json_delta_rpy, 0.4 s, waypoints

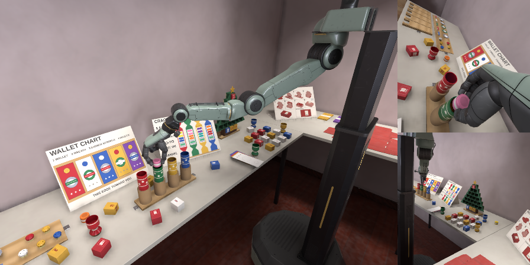R 497 713 196, 0 0 -100, 65 76 0, 31, tips 19 29 149, 30 78 149, 9 78 149, -13 51 67. Base. Camera -250 1145 727, 66 -63 -42, -70 -72 -2

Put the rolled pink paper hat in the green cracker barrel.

{"arm": {"position": {"x": -0.2, "y": 0.2, "z": -12.5}, "rotation": {"roll": 0.1, "pitch": 0.0, "yaw": 0.0}, "grip": 0.13, "thumb": {"thumb_x": 1.3, "thumb_y": 7.7, "thumb_z": -1.3}, "index": {"index_x": -1.0, "index_y": -5.0, "index_z": -1.4}, "middle": {"middle_x": 0.0, "middle_y": -2.8, "middle_z": -0.9}, "ring": {"ring_x": 0.0, "ring_y": -0.2, "ring_z": -0.3}}}
